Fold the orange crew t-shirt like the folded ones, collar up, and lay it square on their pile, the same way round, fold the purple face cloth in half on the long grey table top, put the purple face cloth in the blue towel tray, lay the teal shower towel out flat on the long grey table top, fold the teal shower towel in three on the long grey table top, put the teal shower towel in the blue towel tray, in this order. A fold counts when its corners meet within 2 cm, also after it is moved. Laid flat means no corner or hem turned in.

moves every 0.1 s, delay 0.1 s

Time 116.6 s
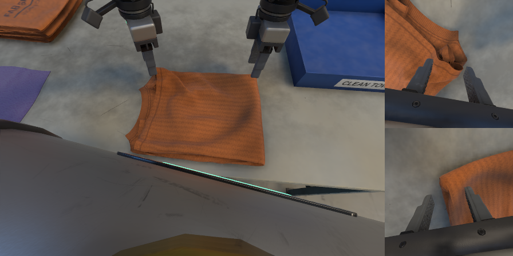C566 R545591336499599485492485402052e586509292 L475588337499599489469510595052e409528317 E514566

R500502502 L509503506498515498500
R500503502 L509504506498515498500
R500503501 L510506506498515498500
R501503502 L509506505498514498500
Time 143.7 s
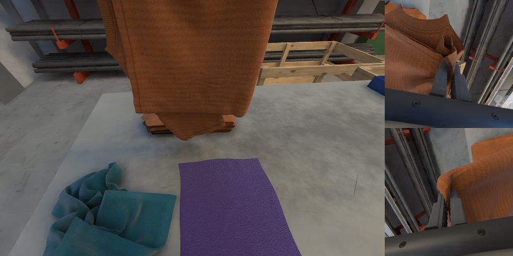C543 R532484349496562578504578438007e590476269 L471484346496562578497421562008e415483278 E500543

hold
hold
hold
hold
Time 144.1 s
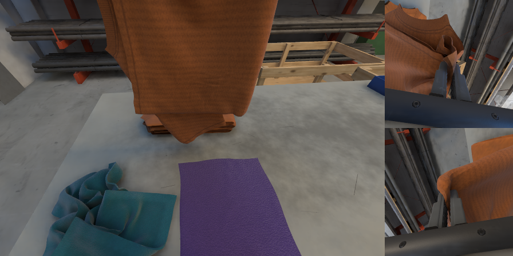C543 R532484349496562578504578438007e590476269 L471484346496562578497422562008e415483278 E500543

hold
hold
hold
hold
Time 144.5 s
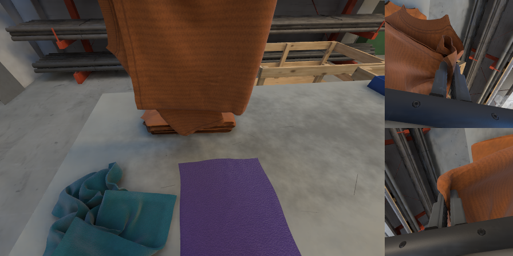C543 R532484349496562578504578438007e590476269 L471484346496562578497422562008e415483278 E500543

hold
hold
hold
hold
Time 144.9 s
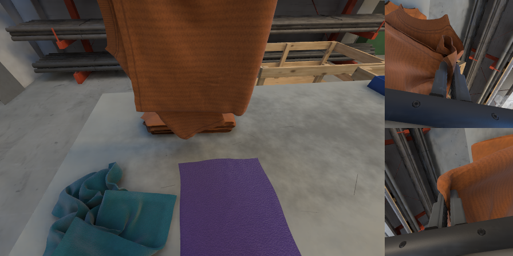C543 R532484349496562578504578438007e590476269 L471484346496562578497422562008e415483278 E500543

hold
hold
hold
hold
